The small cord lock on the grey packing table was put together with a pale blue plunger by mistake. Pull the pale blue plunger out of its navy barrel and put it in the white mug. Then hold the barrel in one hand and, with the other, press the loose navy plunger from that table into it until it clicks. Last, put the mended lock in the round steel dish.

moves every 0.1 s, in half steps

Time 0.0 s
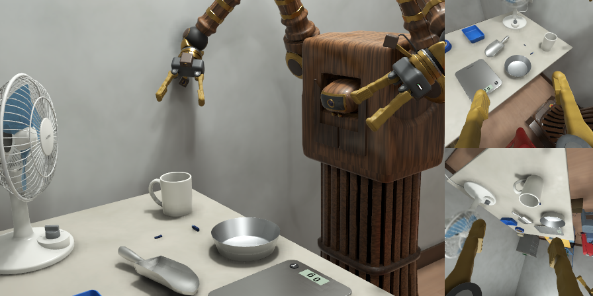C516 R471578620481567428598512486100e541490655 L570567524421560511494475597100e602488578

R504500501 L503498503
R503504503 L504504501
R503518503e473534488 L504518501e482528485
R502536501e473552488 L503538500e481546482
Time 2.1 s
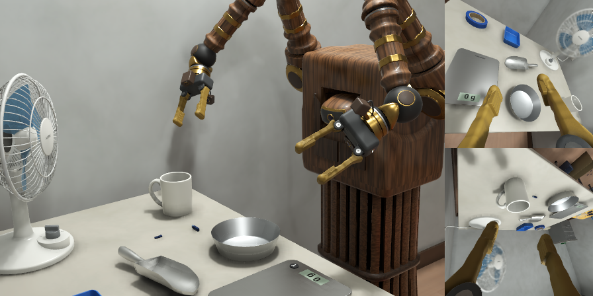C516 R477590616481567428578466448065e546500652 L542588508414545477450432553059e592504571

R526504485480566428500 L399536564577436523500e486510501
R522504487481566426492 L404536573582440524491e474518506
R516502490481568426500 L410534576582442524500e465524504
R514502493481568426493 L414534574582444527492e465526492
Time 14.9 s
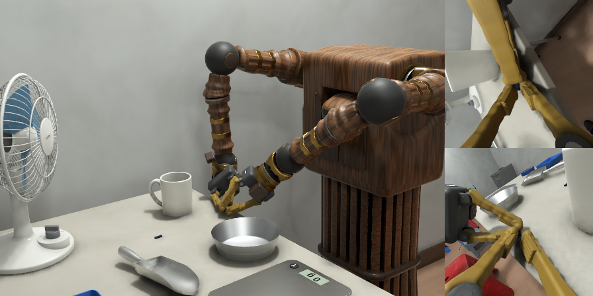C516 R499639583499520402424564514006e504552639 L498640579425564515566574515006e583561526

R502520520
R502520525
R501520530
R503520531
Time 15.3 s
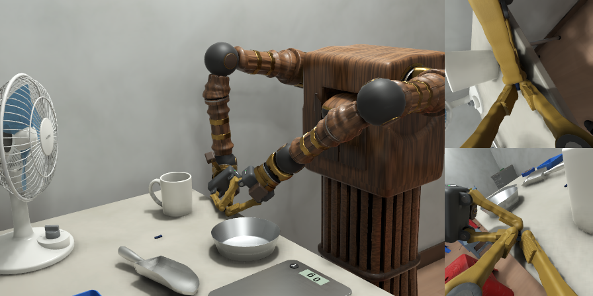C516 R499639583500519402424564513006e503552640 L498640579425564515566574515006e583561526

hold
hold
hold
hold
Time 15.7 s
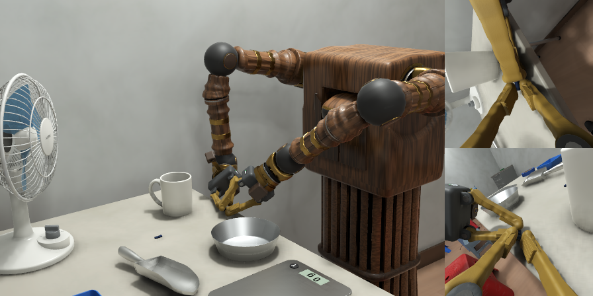C516 R499639584500519402424564513006e503552640 L498640579425564516566574515006e583561526

R501520530
R502520535
hold
hold
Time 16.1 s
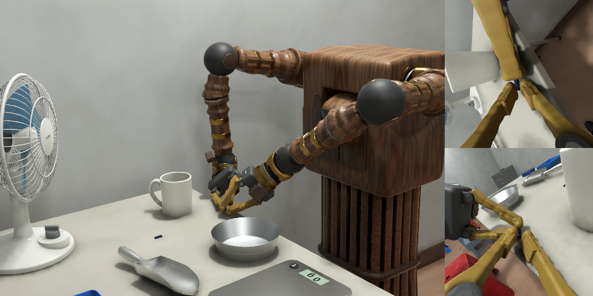C516 R499638585500519402424564513007e503552641 L498640579425564516566574515006e583561526

R501520527
hold
hold
hold
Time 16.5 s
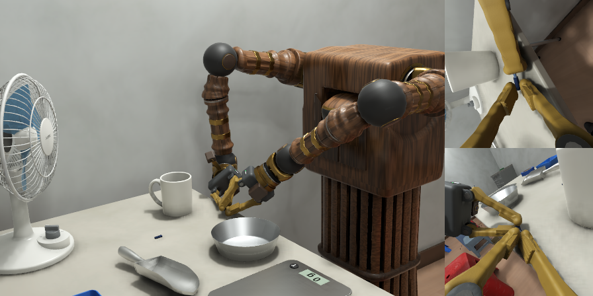C516 R499639586500519402424564513000e502552641 L498640579425564516566574516006e583561525

R501510517
hold
hold
hold
R500500500500500500500 L500500500500500500500
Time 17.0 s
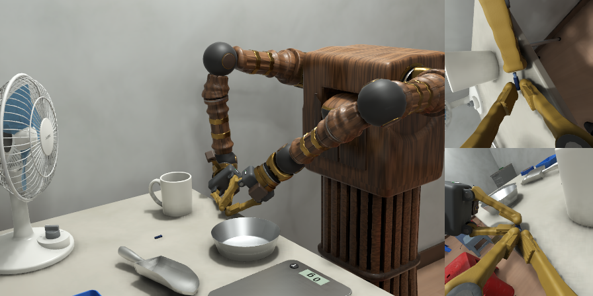C516 R499639587499520402425564514000e502552641 L498640579425564516566574516006e583561525

hold
hold
hold
L502500501
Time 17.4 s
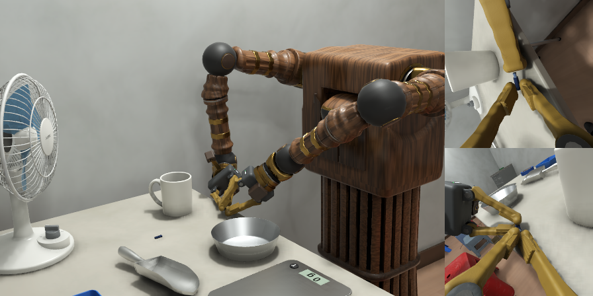C516 R499639587499520402425564514000e502552641 L498640579425564516566574516006e583561525

R502500501500500500514
R502492507503500500500
R504484514504502501500
R497488516
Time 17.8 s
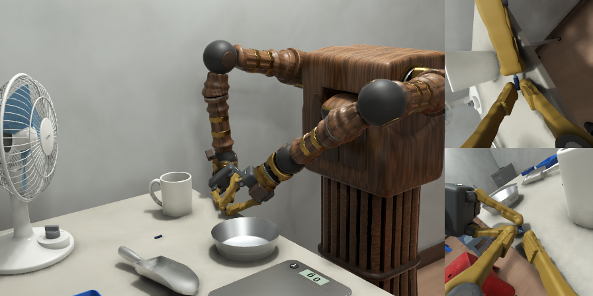C516 R499638587499521402425564514014e503550641 L498640579425564516566574516006e583561525

R501490511503502500500
hold
R503498503
hold
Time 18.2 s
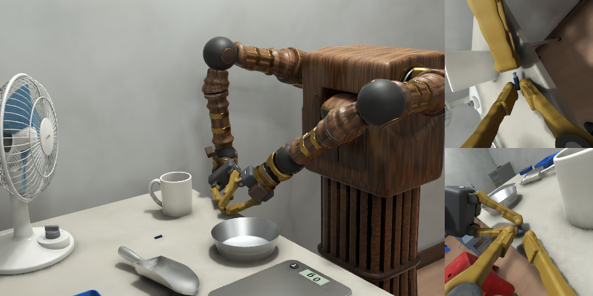C516 R499637589498522403425564516014e503548642 L498640579425564516566573516006e583561525

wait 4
R503498503
hold
hold
hold
R498498493502500501500
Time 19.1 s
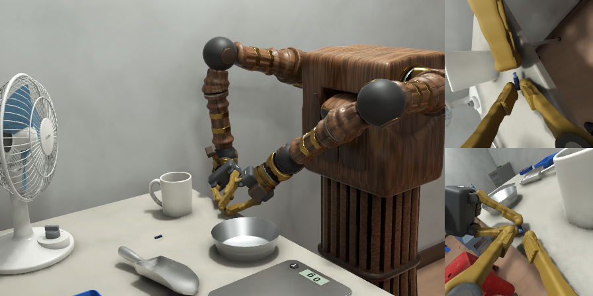C516 R499637589498522403425564516014e503548642 L498640579425564516566574516006e583561525

R493498484
R494500476
R498502475
R502504479
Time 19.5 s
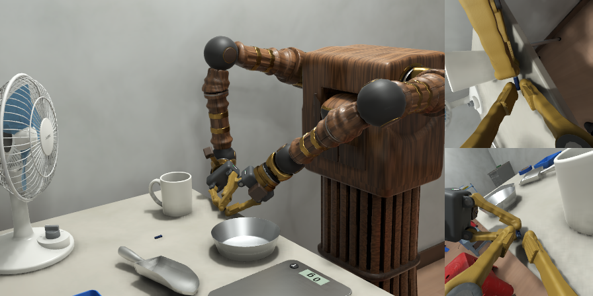C516 R498637586498523403425564516014e504548641 L498640579425564516566573516006e583561525

R504504483
R511504491
R515506497
R516504500
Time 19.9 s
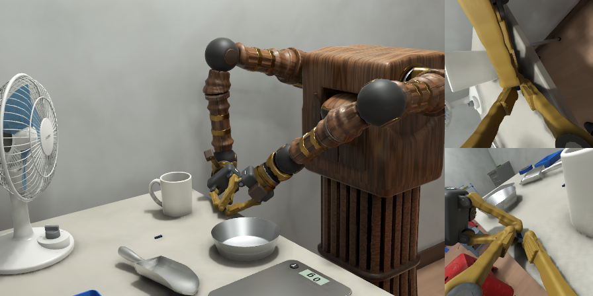C516 R499638583498523403425564516014e505549640 L498640579425564516566574516006e583561525

hold
hold
R507502501500500500486
hold
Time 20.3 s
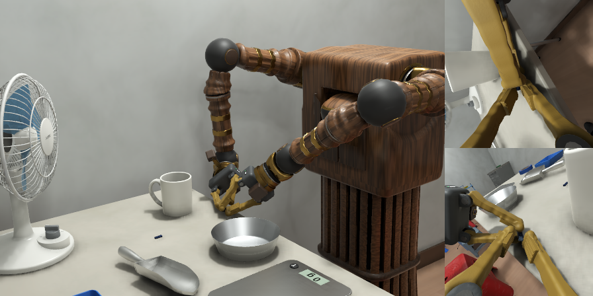C516 R499638583498523403424563517014e505549639 L498640579425564516566573516006e583561525

hold
hold
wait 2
R506498502498498499500
R505496504
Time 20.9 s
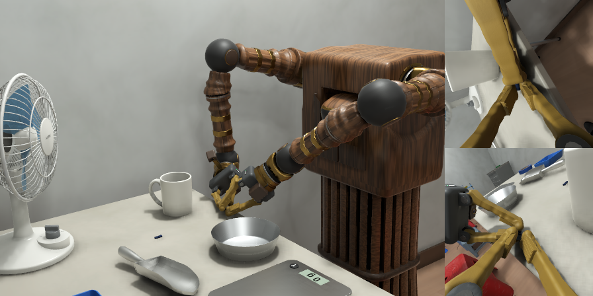C516 R499638583498523403425564517006e505549639 L499640579425564516566573516006e583561525

hold
R505496504500498500510
R503496503500498500506
R502494501
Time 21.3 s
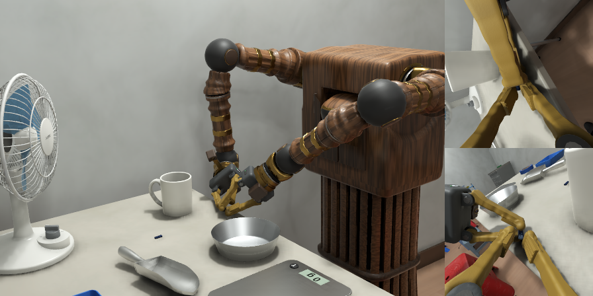C516 R500638584499523403425564516013e504549640 L498640579425564516566574516006e583561525

R497496497
R500496494
hold
hold
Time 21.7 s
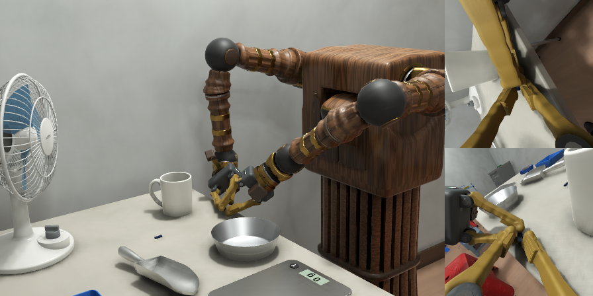C516 R499638583499523403425564516013e505549640 L498640579425564516566573516006e583561525

hold
R500500500
hold
R500504500
R503504500
R504504501
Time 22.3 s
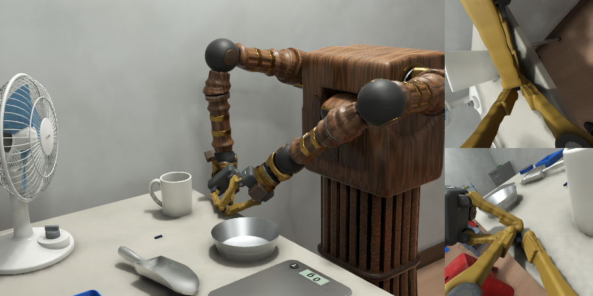C516 R499638583499523403425564516013e504549640 L498640579425564516566573516006e583561525

hold
hold
R506502502500500500488
hold
hold
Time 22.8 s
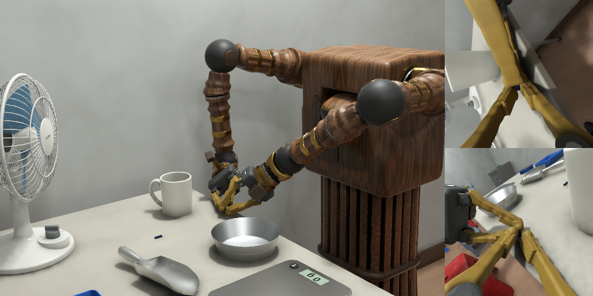C516 R499638583499523403425564516006e504550639 L498640579425564516566573516006e583561525

hold
hold
hold
R503506500 L500500503
R503510500
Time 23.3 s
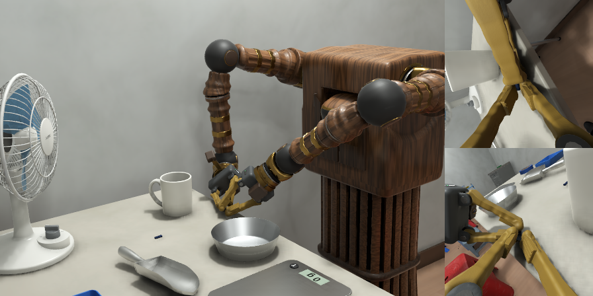C516 R499638583498522403425564516006e504550640 L498640579425564516566573516006e583561525

R503516500 L497502503
R503518500
R503520500
L497502500
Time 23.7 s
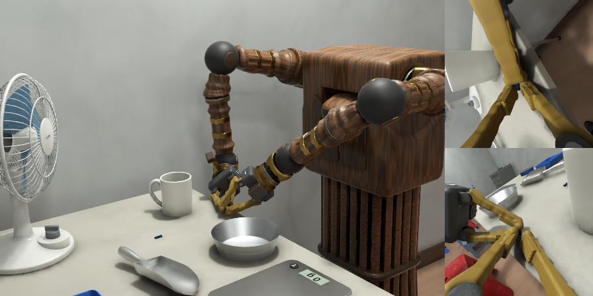C516 R499639583498521402424564515006e504551640 L498640579425564516566574515006e583561525

R503520500504500498500 L497502497
L495502493
L493502486
L493502481
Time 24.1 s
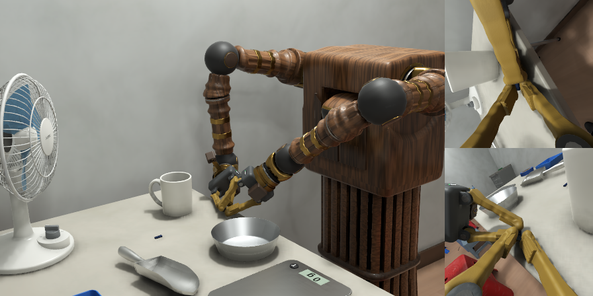C516 R499639583498520402424564515006e504551640 L498640579425564517566573515006e583561525

L492502478
R503520500
hold
L494502485
hold
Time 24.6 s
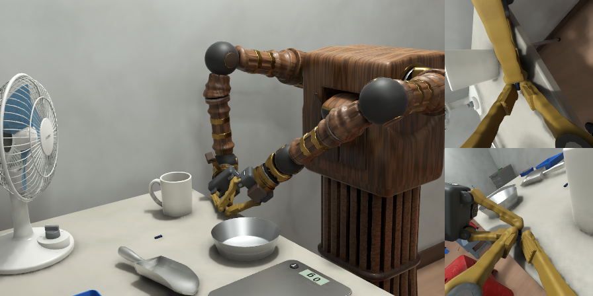C516 R499639582498520402424564514006e504551639 L498640578425564518566573515006e584560525

hold
L494502485496496502500
L494500485492496501500
L493500486489496501500
L495500488486496501500
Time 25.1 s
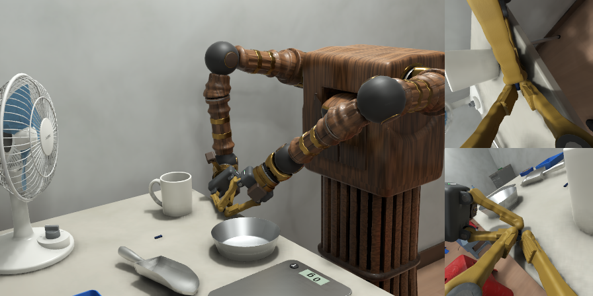C516 R499639582498520402424564515006e504551639 L498640578425565515566574513006e583560526

L495500488
hold
hold
hold
L496500489496500502500
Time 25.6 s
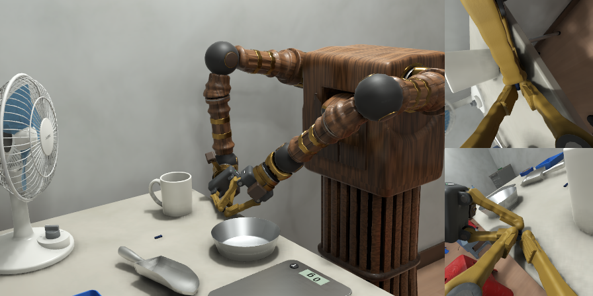C516 R499639582498520402424564515006e504551639 L498640578425565513566574510006e582559527

L496500489493502502500
L496500486
L496500483
L494500479
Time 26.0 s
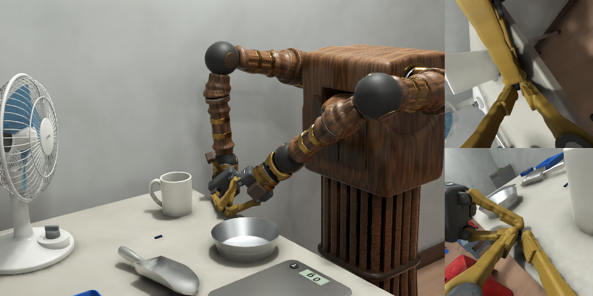C516 R499639582498520402424564515006e504551639 L498640578425565513566575507006e582558527

L494500476
L494500476497496500500
hold
L496500481
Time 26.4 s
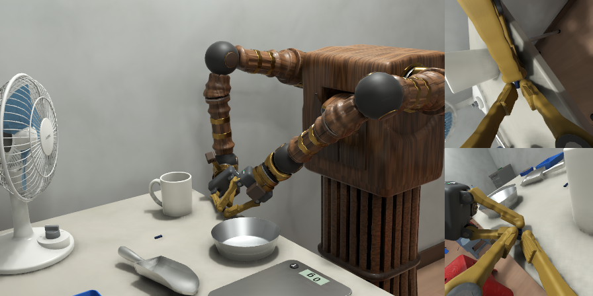C516 R499639582498520402424564515006e504551639 L497640577425565513566575507006e582558527

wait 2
L498502487
L498502493
R503514503 L500504497
R503508503504500498510 L502506501
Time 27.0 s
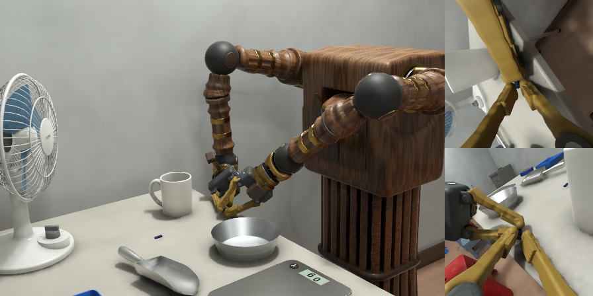C516 R499639582498521402424563515006e504551639 L497640577425565512566575507006e582558527

R503502500504500498506 L500506503
R503498500
R498496499
R495496496501500498500
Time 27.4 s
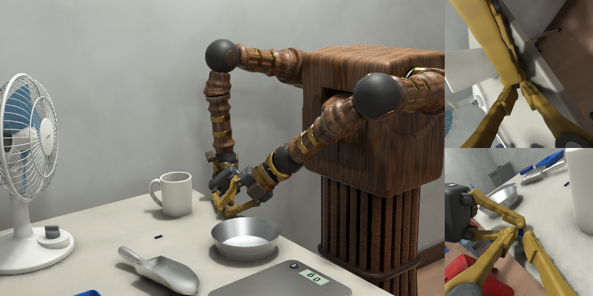C516 R499638582498522403425564516012e504550639 L497640577425565511566575507006e581558527

hold
R498496499
hold
hold
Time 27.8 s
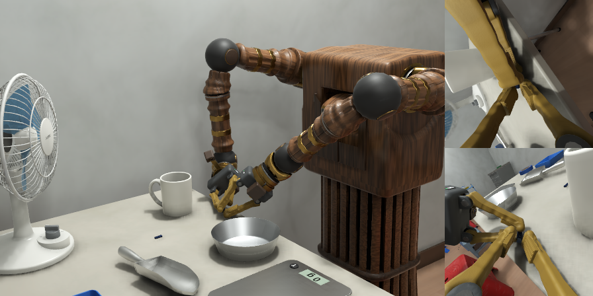C516 R498638582498522403425564516012e505549639 L497640577425565511566575507006e581558527

hold
hold
R503500503
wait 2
R502506501
R502512501
R502516501
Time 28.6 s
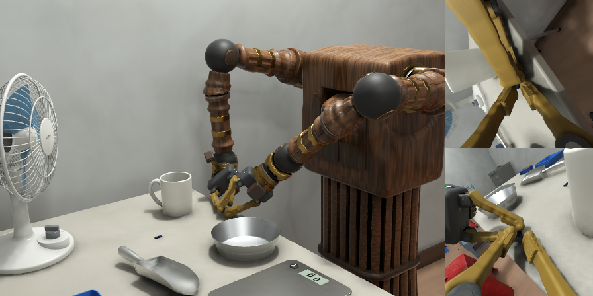C516 R499638582498522402425564516011e504550639 L497640577425565511566575507006e581558527

R502518501500500500489
R502520501
R502520501
R502520501504500498500
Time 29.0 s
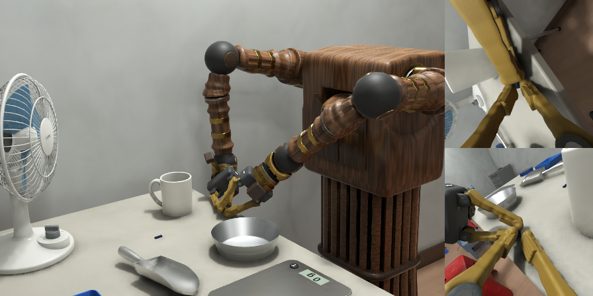C516 R498639582498520402424564515007e504551640 L497640577425565511566575507006e581558528

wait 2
R502520507
R503520515
R503520521
R502520528
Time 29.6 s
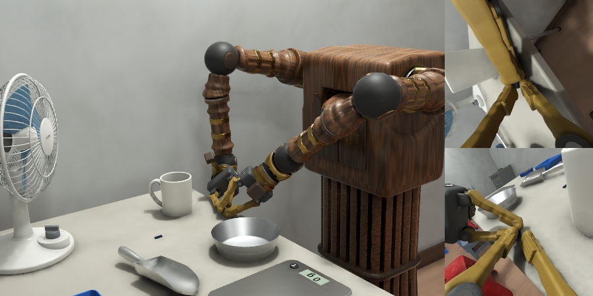C516 R498639582498520402424564515007e503552640 L497640577425565511565575507006e581558528

R503520537
R502522541
R503522537
hold
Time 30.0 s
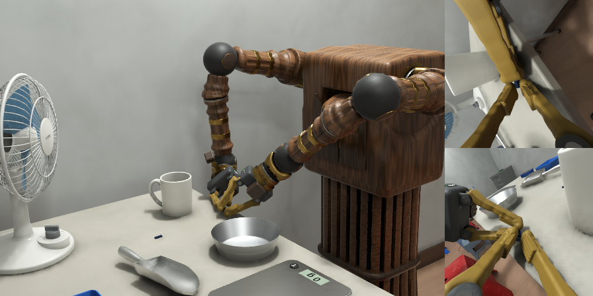C516 R498639584498519402424564513006e503552641 L498640578425565513566575507006e581558528

hold
hold
hold
R502514523 L499504492503496500500
R501508517508500496500 L500504494506496500500
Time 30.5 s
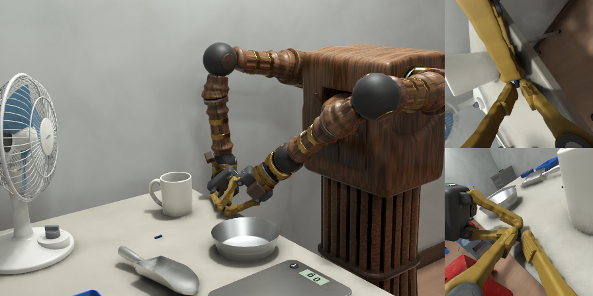C516 R498639584498519402424564513006e503552641 L498640578425565513566575507006e581558528

R501502511505498497500 L500504497508498499500
R502496507 L500504500508498499500
R500496506
L500504500506498500500
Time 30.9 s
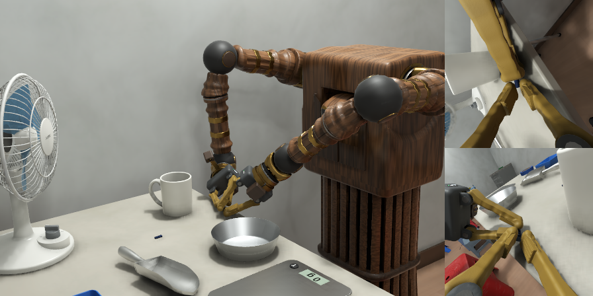C516 R498638584499521402425564514006e503551641 L497640579425564515566575510006e582559527

R502496504
hold
hold
R504498508
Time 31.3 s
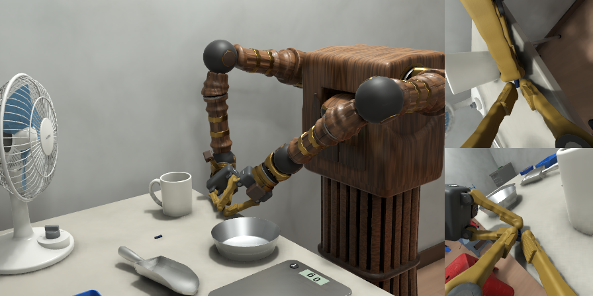C516 R498638584499521402425564515006e503550641 L497640579425564516566574512006e582560526

R502498513
R501496517
R502496520
hold
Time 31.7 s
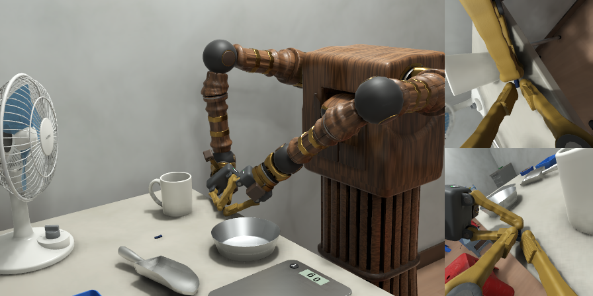C516 R498638585500521402425564514006e503550641 L497640579425564517566574511006e582560526

R503498515
hold
hold
hold
